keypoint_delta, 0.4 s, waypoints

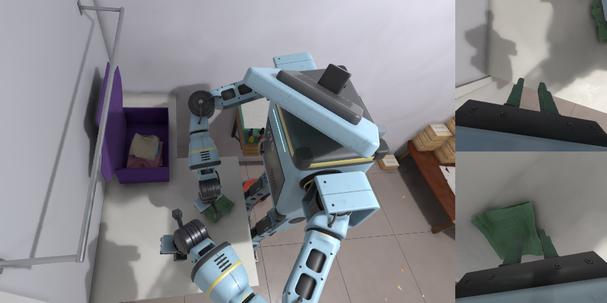R 61 1104 448, 3 100 3, -75 4 -66, 33. L -55 928 226, -27 96 5, 96 26 12, 30. Base. Camera 1139, 11 82 56, 99 -13 0

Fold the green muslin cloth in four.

R501486503497501497497499497 L500500500 B500500500
